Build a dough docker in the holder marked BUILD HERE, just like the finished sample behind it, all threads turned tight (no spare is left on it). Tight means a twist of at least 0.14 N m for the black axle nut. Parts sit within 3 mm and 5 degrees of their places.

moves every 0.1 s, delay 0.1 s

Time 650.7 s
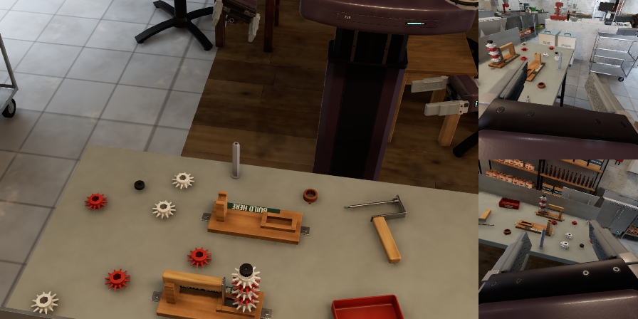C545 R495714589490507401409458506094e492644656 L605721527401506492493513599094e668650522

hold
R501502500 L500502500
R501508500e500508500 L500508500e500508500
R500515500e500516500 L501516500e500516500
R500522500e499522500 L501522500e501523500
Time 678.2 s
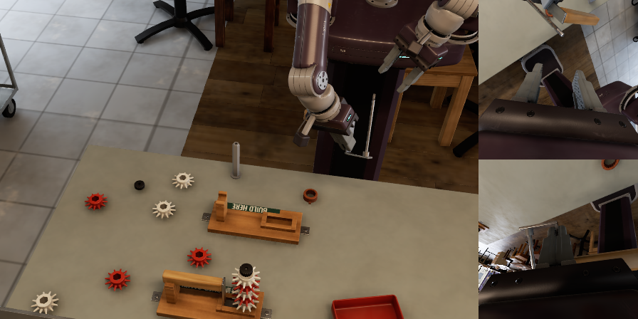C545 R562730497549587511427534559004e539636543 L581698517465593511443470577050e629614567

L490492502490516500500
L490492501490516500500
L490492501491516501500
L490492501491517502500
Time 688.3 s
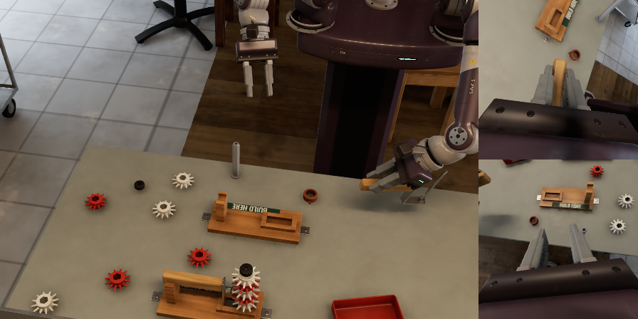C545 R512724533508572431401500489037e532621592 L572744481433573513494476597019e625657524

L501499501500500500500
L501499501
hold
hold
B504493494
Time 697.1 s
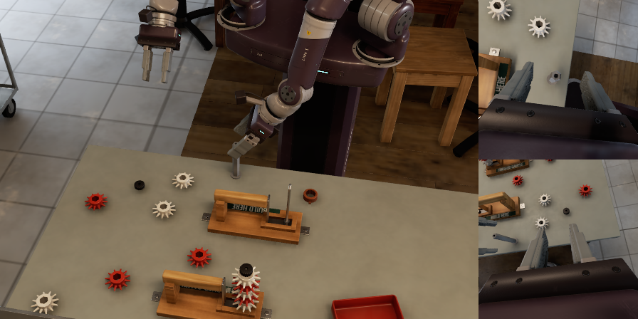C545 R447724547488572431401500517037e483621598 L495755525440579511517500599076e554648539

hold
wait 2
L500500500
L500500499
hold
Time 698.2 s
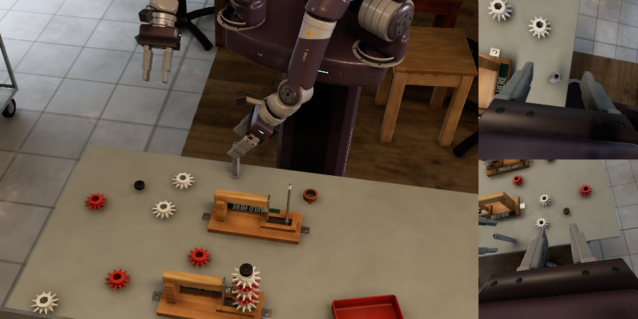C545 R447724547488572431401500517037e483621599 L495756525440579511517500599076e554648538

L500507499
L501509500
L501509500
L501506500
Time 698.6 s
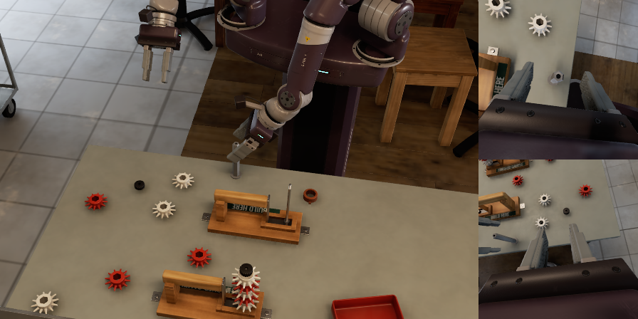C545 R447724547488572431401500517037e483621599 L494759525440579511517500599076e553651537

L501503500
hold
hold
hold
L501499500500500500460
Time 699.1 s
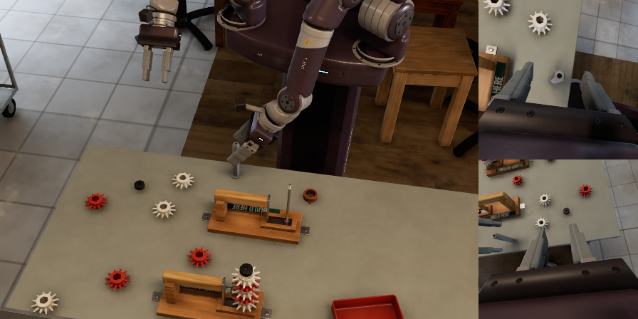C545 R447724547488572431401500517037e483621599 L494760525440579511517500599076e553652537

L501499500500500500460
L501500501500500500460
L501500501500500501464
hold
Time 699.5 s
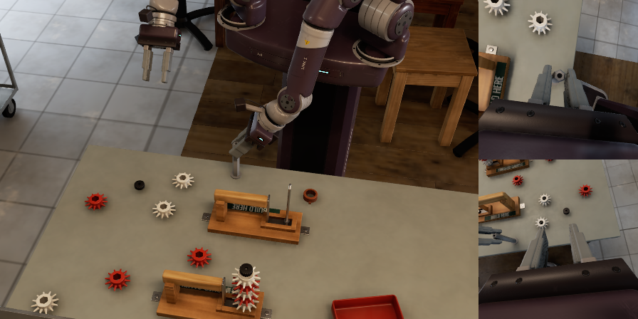C545 R447724547488572431401500517037e483621599 L494760525440579511517500599015e553652537

hold
L501498500
L501496500
L501490498500499500500
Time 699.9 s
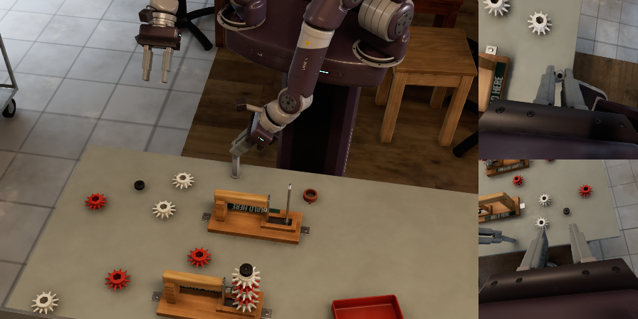C545 R447724547488572431401500517037e483621599 L494760525439579511517500599015e553652537

L501481495500498500500
L503471488500497500500
L505464480501495501500
L508461473501493501500
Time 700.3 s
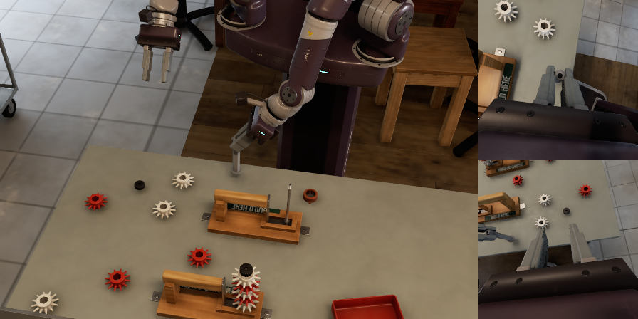C545 R447724547488572431401500517037e483621599 L495751521439579508513500599015e557643538

L511462468501491501500
L514464465501490500500
L517467463500489500500
L521470463500489500500
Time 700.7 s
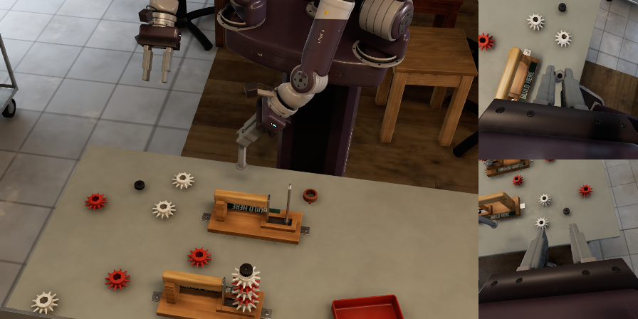C545 R447724547488572431401500517037e483621599 L500735507437578502500498600015e563633537

L525471463500488500500
L528472464500488499500
L530473466500488499500
L532478469500488499500
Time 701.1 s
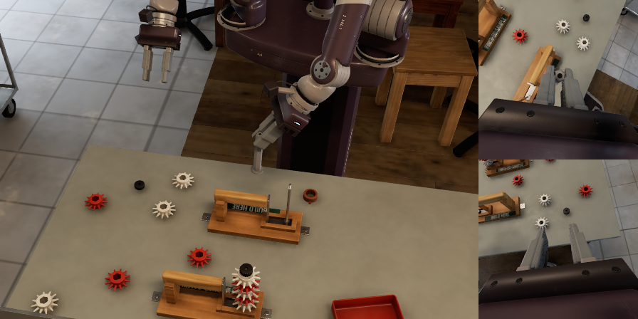C545 R447724547488572431401500517037e483621599 L511723491438578491483498599015e571625536

L533487472500488499500
L529495477500489499500
L521502485500492499500
L513504491499496499500
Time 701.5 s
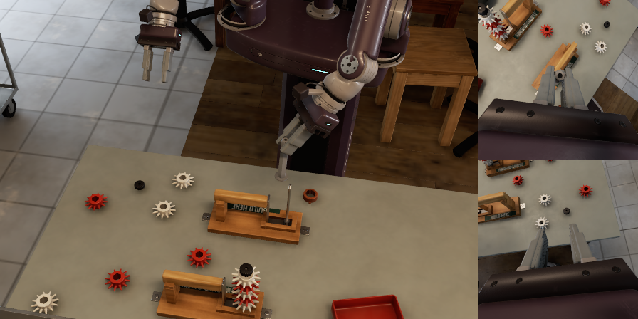C545 R448724547488572431401500517037e483621599 L523718481441579482468498595015e575624536

L505502497499498499500
hold
L501499501
hold
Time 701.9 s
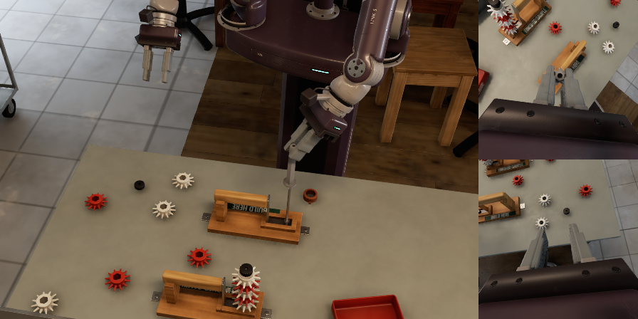C545 R447724547488572431401500517037e483621599 L525719479442579480465499594015e576624535

L501500501
L501501501
L501503501500500499500
L501505502
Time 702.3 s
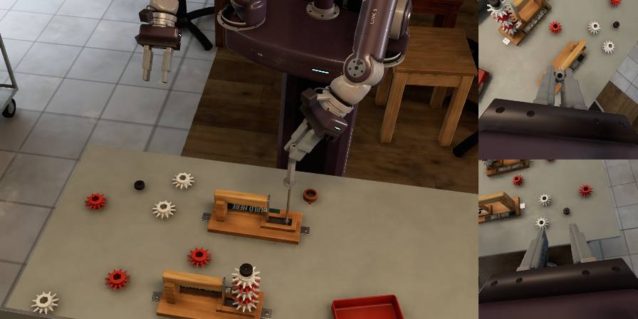C545 R448724547488572431401500517037e483621599 L525720479443579480465499594015e575624535

L500510502
L500517502
L501523501
L501529501
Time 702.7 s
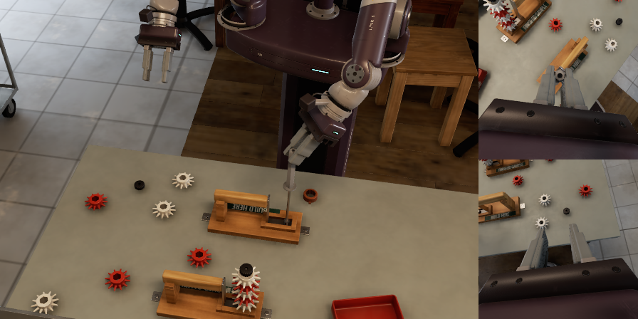C545 R448724547488572431401500517037e483621599 L525726479443580480465499594015e574628532

L501533501
L500533501
L500533501
L501533502
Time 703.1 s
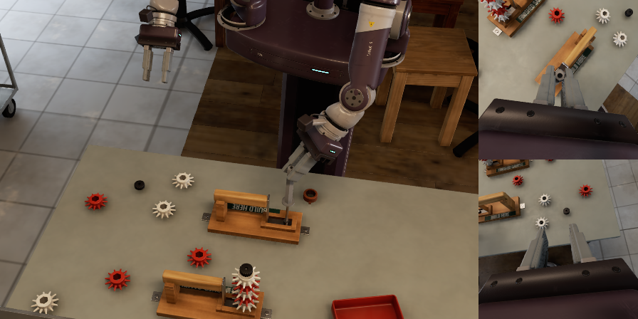C545 R448724547488572431401500517037e483621599 L525740479443580480465499594015e572638527

L501529502500500500500
L500523502
L500515502
L500508502
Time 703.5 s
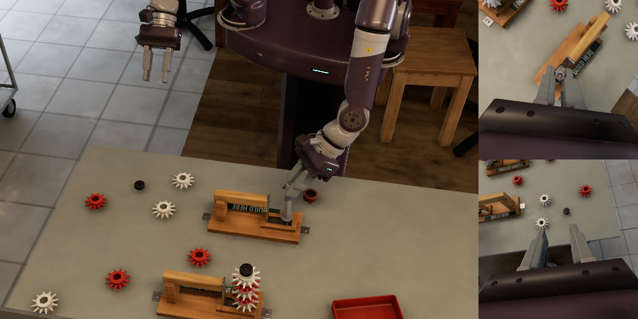C545 R448724547488572431401500517037e483621599 L525752479443580479465500594015e571646524

L500504502
hold
hold
hold
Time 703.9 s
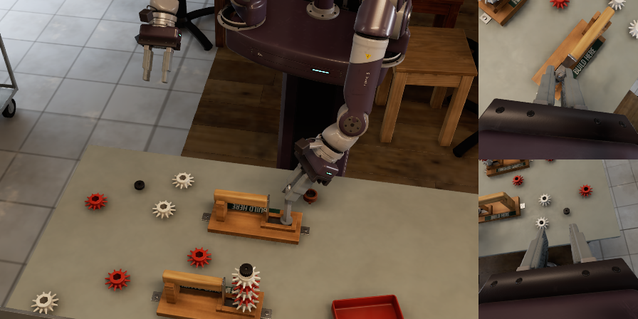C545 R448724547488572431401500517037e483621599 L525753479443579479465500594015e571647523

L500501502501500500540
L500501502501500500540
L500499501501500500540
L500498500500500500520
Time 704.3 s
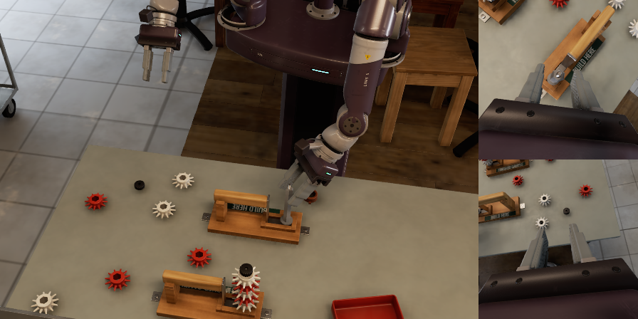C545 R447724547488572431401500517037e483621599 L525754479443580479465499594068e571647523

L501499500
hold
hold
L501496501
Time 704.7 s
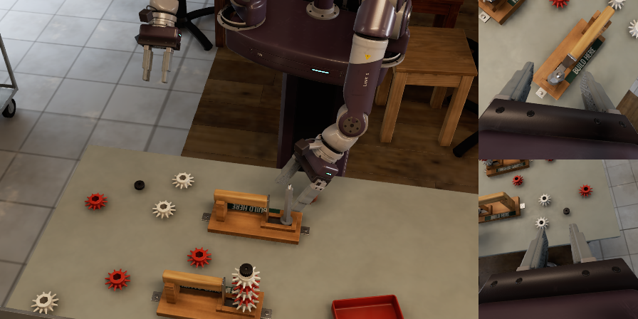C545 R448724547488572431401500517037e483621599 L525753479443580479465499594076e571647523

L503490502
L506479503
L507469503
L499465502
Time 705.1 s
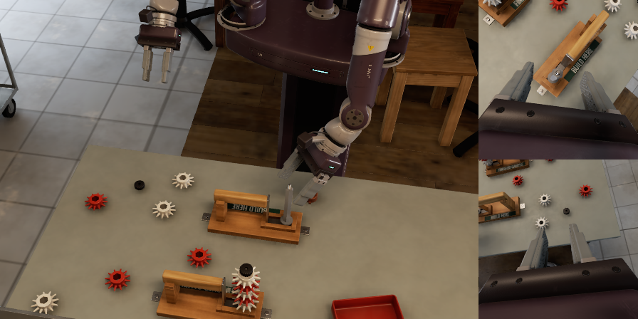C545 R447724547488572431401500517037e483621599 L527745480443580479465499594076e573641526

L487468500500501500500
L469479498500502501500
L454490496500503501500
L446497495499504501500
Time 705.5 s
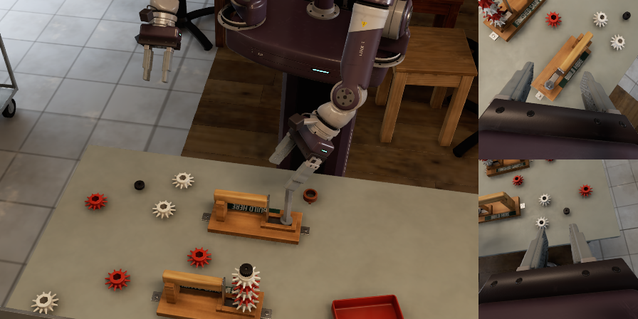C545 R448724547488572431401500517037e483621599 L515736480442579480467499594076e568635528

L445498495499504502500
L445499495499503502500
L443498496499503502500
L444498498499503503500
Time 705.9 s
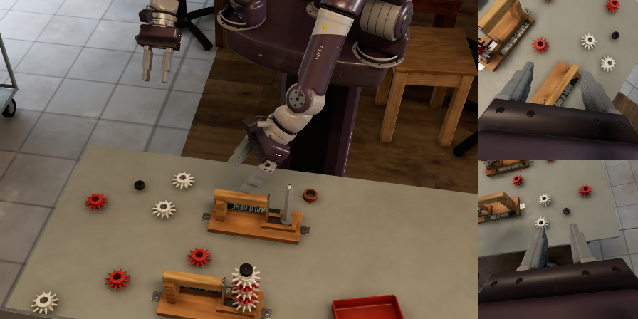C545 R447724547488572431401500517037e483621599 L491736478441579483472500596076e555640524

L444499501499503503500
L448501507499503503500
L453506512499503503500
L460519514499503502500
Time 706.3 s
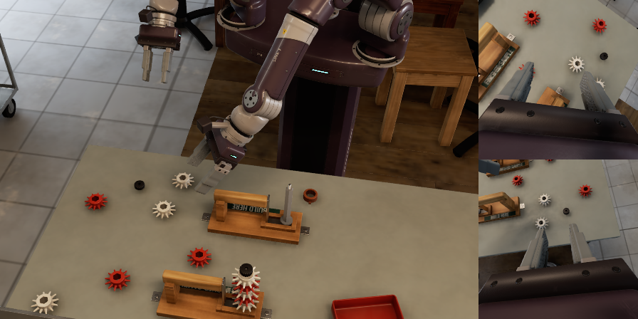C545 R447724547488572431401500517037e483621599 L468738481438577485476499597076e542646524

L469532515499503502500
L475542515499503502500
L478547514499502502500
L479551514499502502500
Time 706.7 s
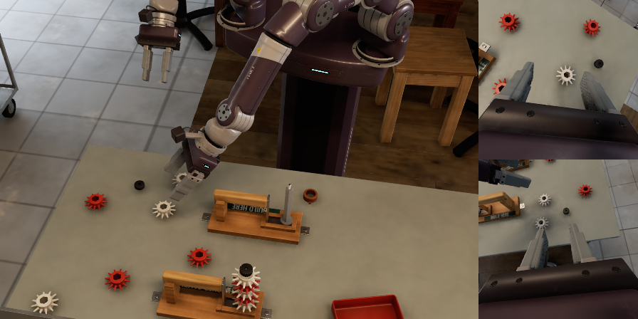C545 R447724547488572431401500517037e483621599 L456755487436576487480500598076e533663524

L481549514499502502500
L485544512
L490536508499501502500
L496525505
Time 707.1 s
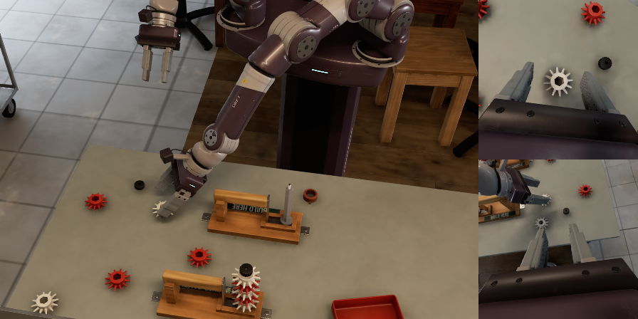C545 R447724547488572431401500517037e483621599 L448774492434575488483500598076e528682526

L500515502500500501500
hold
L502501500
hold
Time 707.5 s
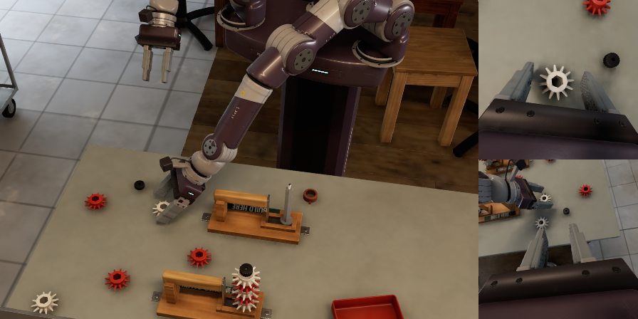C545 R447724547488572431401500517037e483621599 L448778492434574489483500598076e527686526

hold
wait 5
L502501501500500501500
L502503502
L502504501500500501500
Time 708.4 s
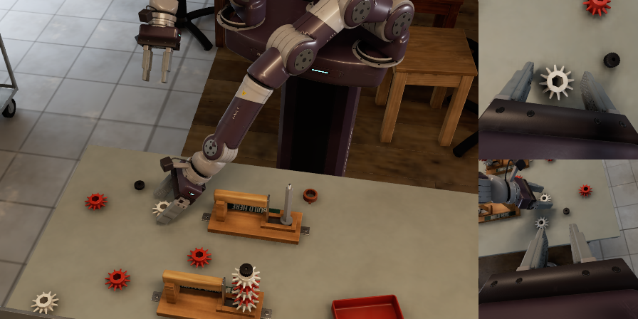C545 R447724547488572431401500517037e483621599 L448778492433574489483500598076e528687526

L502504501501500501500
hold
L501499500500500501500
hold
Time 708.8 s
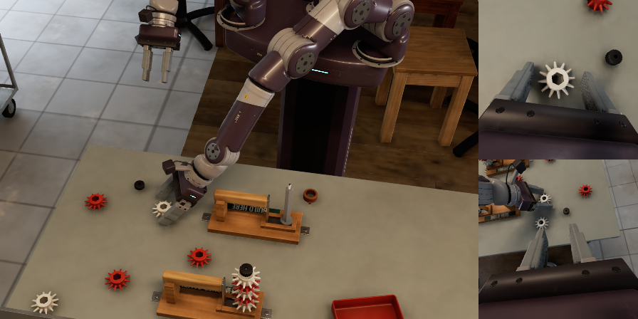C545 R447724547488572431401500517037e483621599 L449780493433573489483499598076e529688526

hold
L501499501500500500460
L501499501500500500460
L501499501500500500460
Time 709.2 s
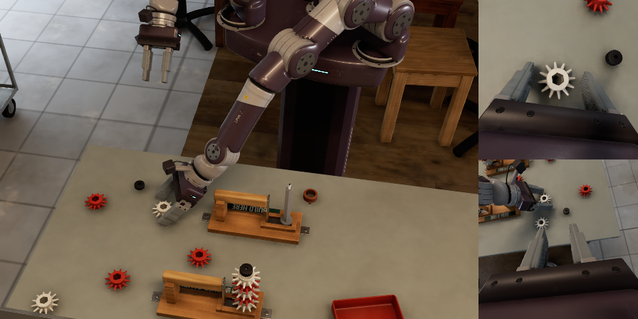C545 R447724547488572431401500517037e483621599 L449780493432573489483499598056e529689526

L501499501500500500490
L501498500500500500490
L501496500500500500490
L502492500
L504481498
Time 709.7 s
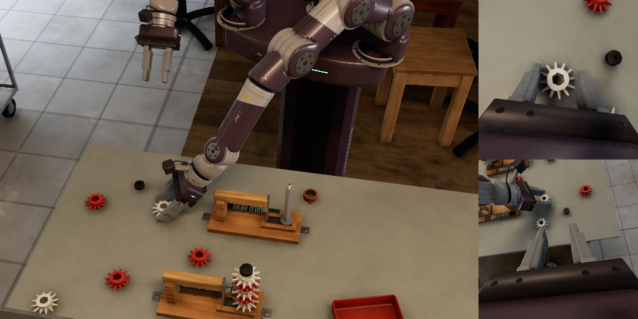C545 R447724547488572431401500517037e483621599 L448779493433573489483499598055e528688526

L508470495
L513460491499501500500
L518455488
L524455484500501499500
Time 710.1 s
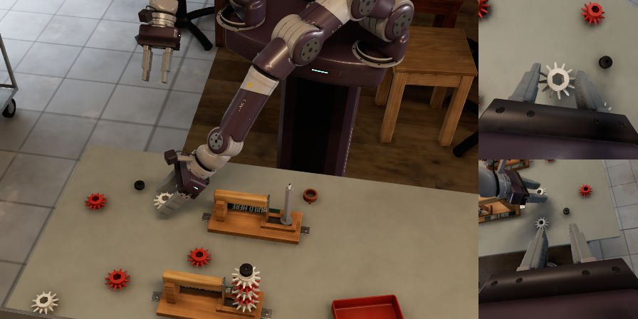C545 R447724547489572431401500517037e483621599 L451768490432573488483500599055e531677525

L529460482500501499500
L535466480500502499500
L541472480500502499500
L544476482500502499500
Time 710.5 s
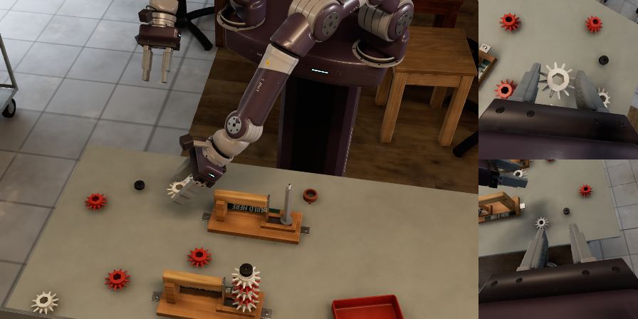C545 R447724547489572431401500516037e483621599 L465750481433573489485501599055e542658521

L547477485
L548478489500502498500
L549477492
L550477496501502499500
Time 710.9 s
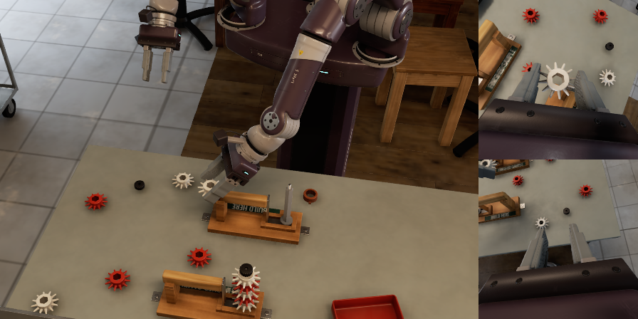C545 R447724547489572431401500516037e483621599 L484740474433574489487502599055e554647520

L551480500501502500500
L551487504501502500500
L551495509
L548505513502502500500
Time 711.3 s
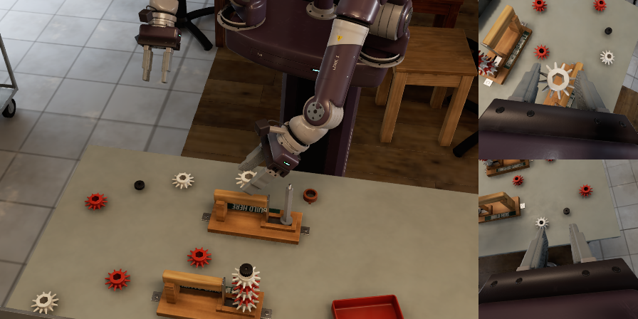C545 R447724547489572431401500516037e483621598 L506733474433574491489502599055e567640522

L543513515
L533513514
L521509510501501500500
L511504506
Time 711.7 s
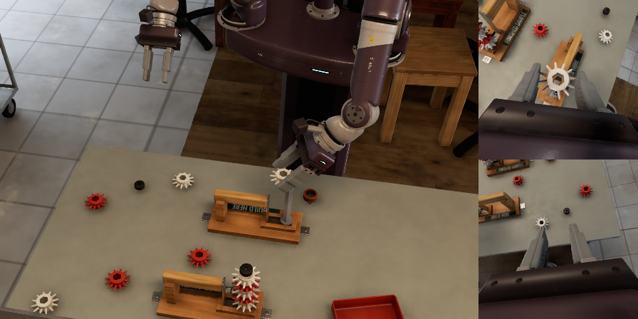C545 R448724547488572431401500517037e483621599 L522737479433573493490501600055e574640522

hold
hold
hold
hold
L501501501499500500500
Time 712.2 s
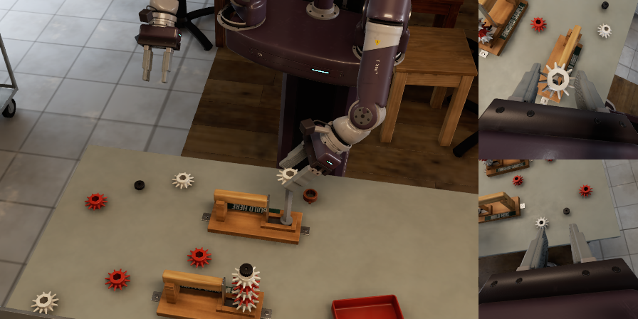C545 R447724547488572431401500517037e483621599 L523738480433574494491500600055e575640522

L502503500
L502507500498500500500
L502511500
L501513501
